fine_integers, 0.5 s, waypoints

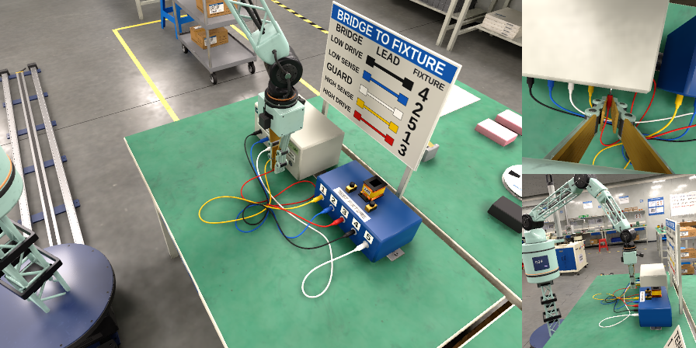R 727 545 63, 0 0 -100, 85 -53 0, 11. Base. Camera 1057 -214 841, -32 63 -71, 89 46 1
72745,54507,6312,27465,15187,11,1140,0,0,0

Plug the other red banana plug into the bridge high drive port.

73707,56004,6316,27539,15074,27,0,3,-7,-2
